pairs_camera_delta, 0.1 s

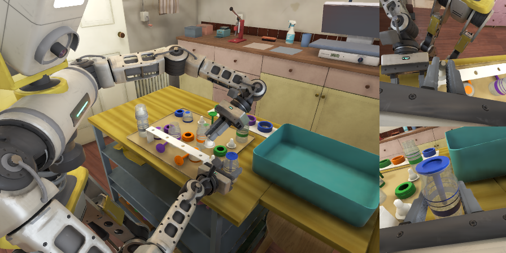R 145 141 811, 67 -23 70, 73 35 -59, 50. L 69 28 764, -71 71 -2, -48 -45 75, 13. Base. Camera 603, -2 -85 -53

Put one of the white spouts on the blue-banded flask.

R: position x=+0 y=+1 z=+1 rotation rx=-0.2 ry=+0.0 rz=+0.1 grip=-9 | L: position x=+23 y=+2 z=-6 rotation rx=-0.1 ry=-8.1 rz=-5.0 grip=-4 | base forward=+0 left=+0 turn_left=+0.0
